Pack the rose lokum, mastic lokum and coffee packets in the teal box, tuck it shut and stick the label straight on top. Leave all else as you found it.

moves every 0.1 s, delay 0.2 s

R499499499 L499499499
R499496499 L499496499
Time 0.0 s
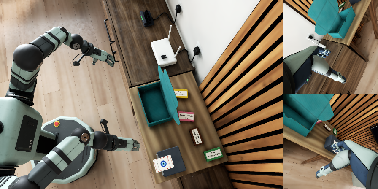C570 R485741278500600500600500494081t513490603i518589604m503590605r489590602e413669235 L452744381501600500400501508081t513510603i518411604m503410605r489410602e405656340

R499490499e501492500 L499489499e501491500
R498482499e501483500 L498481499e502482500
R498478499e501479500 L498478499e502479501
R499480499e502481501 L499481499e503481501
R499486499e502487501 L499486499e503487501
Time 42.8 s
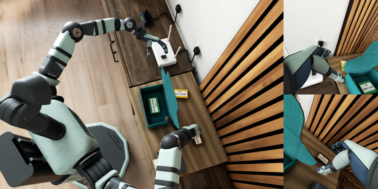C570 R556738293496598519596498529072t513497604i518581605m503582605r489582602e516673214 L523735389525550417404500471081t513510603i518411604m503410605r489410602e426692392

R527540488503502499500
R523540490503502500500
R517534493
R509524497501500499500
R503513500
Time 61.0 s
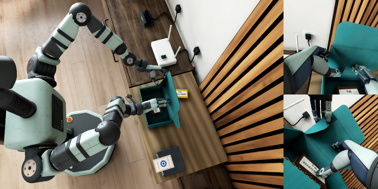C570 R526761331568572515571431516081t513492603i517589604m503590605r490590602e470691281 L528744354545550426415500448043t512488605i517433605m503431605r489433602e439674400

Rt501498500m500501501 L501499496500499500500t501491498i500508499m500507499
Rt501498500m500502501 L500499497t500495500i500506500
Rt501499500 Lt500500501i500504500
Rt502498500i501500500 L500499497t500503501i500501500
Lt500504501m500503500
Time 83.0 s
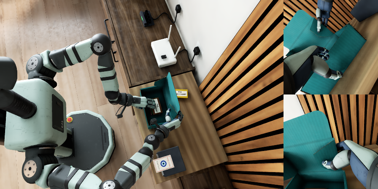C570 R541745318511542590599495490026t512519604i518558605m504559605r490559602e473690231 L509773328544590498410544504062t512498604i518424605m503423605r490423603e459686373

R499497501498505503500
hold
R500499500499500500500
Lm500506500
hold
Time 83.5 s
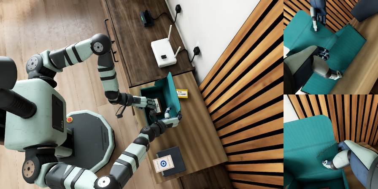C570 R540743319521550584597500476025t512521604i518558605m504559605r490559602e472684235 L509773328544590498410544504062t512498604i518424605m504423605r490423603e459686373

hold
R499500501t501500500i500499500m500499500r500498500
Rt500500501i500496500m500496500r500495500 Li500500499
Rt500499500i500496500r500495500
Rt500500499i500495500m500496500r500495500
Rt500503499i499500500m500501500 Lm501507500
Rt501518496i499493498m500498499r500497499 Li500500501m501507501
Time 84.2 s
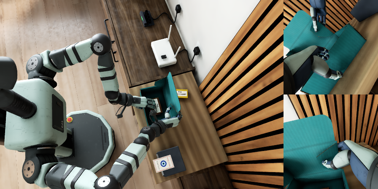C570 R540743319521550584597500476023t513520605i518555605m504556605r490555602e472683235 L509774328544590498410544504062t512498604i518424605m503423605r490423603e459686373

Rt503532488i499485494m500493497r500495498
Rt505537480i499480491m500490496r500494498
Rt505528484i500486493
Rt505525487i500486494m500493498
R500500499t505521489i500488495m500494498 Lm500507500
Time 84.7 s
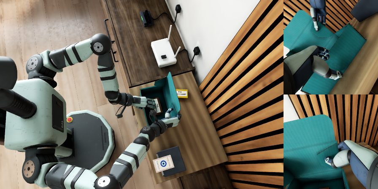C570 R540743319520550584597500477004t512533602i516547603m504551603r489554602e472683235 L509773329544590498410544504063t512498604i518423605m504423605r490423603e459686373

R498501499501500497500t504518492i500491497m500496499r501494498
R495503499501500494500t503513495i501494498m500498499r501496499
R492504498502501490500t502509497i500496499m500499500
R489505498503501486500t502505498i500498499m500500501r500497499 Lm500507500
R487506498504500483500t501503499i500499500m500501500
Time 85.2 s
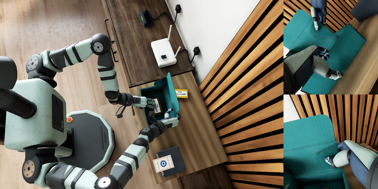C570 R540744319522548585597496477004t512532602i517547604m503551604r490554602e472684234 L509773328544590498410544504062t512498604i518423605m503423605r490423603e459686373

R487507498504500483500t501502500i500501500
R487507498505499487500i500499500
R488507499506497491500t500507498i500497499m500499500 Lm501508500
R489508499506495494500t500509497i500495499m500498500
R489508499505494497500t500508497
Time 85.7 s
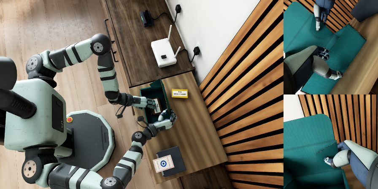C570 R534745317533535588593472477007t514531603i517549604m503552604r489553602e475693233 L509773328544590498410544504062t512498604i518423605m503423605r490423603e459686373

R488509499504493498500t500507498i500495499m500496499
R489509500503493499500t500506499
R490509500502492502500t500504499i500497499m500497499r500496499
R491509501502491505500t501503499i500501500m500498500r500497499
R492508501501491506500t501502500i500503501m500499500
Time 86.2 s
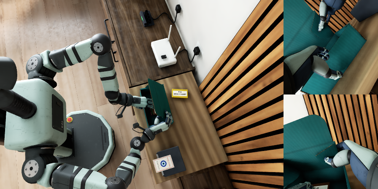C570 R529748316525525593593467483005t512531603i518547604m503552605r489556603e476701233 L509773328544590498410544504062t512498604i518423605m503423605r490423603e459686373

R493508501499493505500t502501500i500502501m501500500r500496499 Li499500499
R495506502499496503500t503501500i500502501m500501500r500496499
R497504503500498502500t504501500r500497499
Rt504501500i500501500 Li500500501
R497502503500499502500r499497499
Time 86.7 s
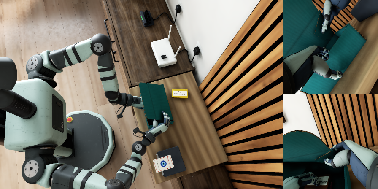C570 R526750315513525596596472495010t510528604i518549605m504553605r490560603e475701231 L509773328544590498410544504062t512498604i517424605m503423605r490423603e459686373

Rt503501500i500501500r499498499
Li501500500
Rr499498499 L497503500
Rr499499500 L498499500
Rt503502499i500499500 L497494499
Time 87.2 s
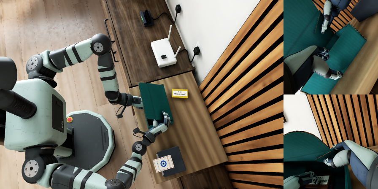C570 R526751315511525596596473495012t511527604i518550605m503554605r490561603e475701231 L509773328544590498410544504062t512498604i517423606m503423605r490423603e459686373

Rt503503499m500499500r500499500 L493487496500501502500
Rt503504499 L487480491500502501500m500501500e496491501
Rt502507498i500497499m500497499r500495499 L478476482501504501500m500495500
Rm500496499 L470474474501507502500m499493500
Rr500496499 L467473469501508502500
